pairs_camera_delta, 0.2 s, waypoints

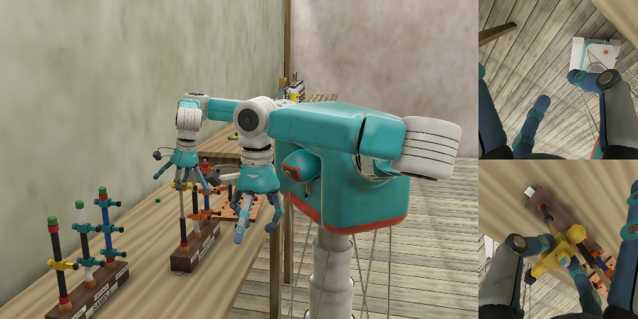R -178 80 1351, -15 91 38, 27 -34 90, 17, tips 0 -14 123, 87 0 116, 0 16 123, -87 0 116. L 35 127 859, 2 96 28, -92 -9 38, 30, tips 0 22 123, 96 0 109, 0 -22 123, -96 0 108. Base. Camera 728, -2 -96 -28

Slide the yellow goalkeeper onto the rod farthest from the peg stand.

R: position x=+0 y=+8 z=+2 rotation rx=+4.8 ry=-2.5 rz=+6.3 grip=-15 thumb thumb_x=+0 thumb_y=+5 thumb_z=-2 index index_x=-1 index_y=+0 index_z=+1 middle middle_x=+0 middle_y=-7 middle_z=-3 ring ring_x=+0 ring_y=+0 ring_z=+0 | L: position x=+0 y=+0 z=+0 grip=+1 thumb thumb_x=+0 thumb_y=+0 thumb_z=+0 index index_x=+0 index_y=+0 index_z=+0 middle middle_x=+0 middle_y=+0 middle_z=+0 ring ring_x=+0 ring_y=+0 ring_z=+0 | base forward=+0 left=+0 turn_left=+0.0
